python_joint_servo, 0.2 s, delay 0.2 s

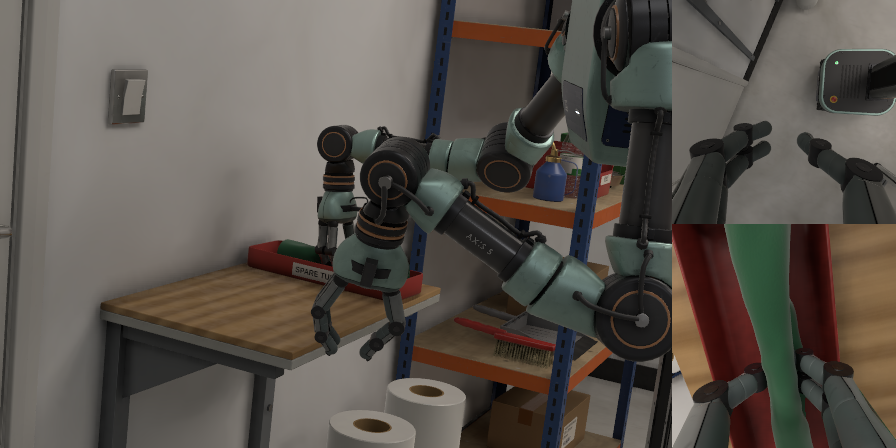R joints 17 38 70 38 -96 -70, 458 -508 888, -9 5 -99, 53 85 -1, 0, tips 0 -12 143, 12 1 145, -12 1 145. L joints -7 8 127 22 -110 10, 383 209 958, 14 -21 -97, -99 0 -14, 26, tips 0 22 145, 12 -21 147, -12 -21 146. Torso joints 825. Base. Camera 319 1548 1355, 7 -98 -18, -99 -9 11
right.servo_j([0.293, 0.665, 1.224, 0.660, -1.684, -1.217])
right.gripper.move(0.000)
right.move_thumb(0.000, -0.012, 0.143)
right.move_index(0.012, 0.001, 0.145)
right.move_middle(-0.012, 0.001, 0.145)
left.servo_j([-0.126, 0.147, 2.217, 0.381, -1.912, 0.180])
left.gripper.move(0.026)
left.move_thumb(0.000, 0.022, 0.145)
left.move_index(0.012, -0.021, 0.147)
left.move_middle(-0.012, -0.021, 0.146)
torso.move(0.825)
base.move(0.000, 0.000, 0.000)

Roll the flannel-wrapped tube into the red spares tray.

right.servo_j([0.284, 0.680, 1.208, 0.674, -1.664, -1.232])
right.move_thumb(0.000, -0.002, 0.139)
right.move_index(0.012, -0.008, 0.140)
right.move_middle(-0.012, -0.008, 0.140)
left.move_index(0.012, -0.021, 0.146)
